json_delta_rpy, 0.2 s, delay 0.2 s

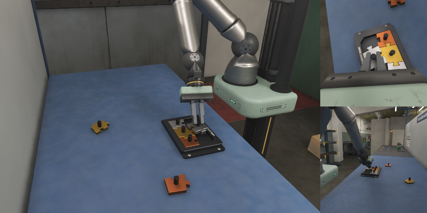R 384 272 53, 15 64 -76, 97 -23 0, 13. Base. Camera 748 951 517, -28 -84 -47, -95 31 0

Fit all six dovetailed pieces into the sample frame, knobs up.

{"arm": {"position": {"x": 0.2, "y": 0.3, "z": -4.3}, "grip": 0.00}}
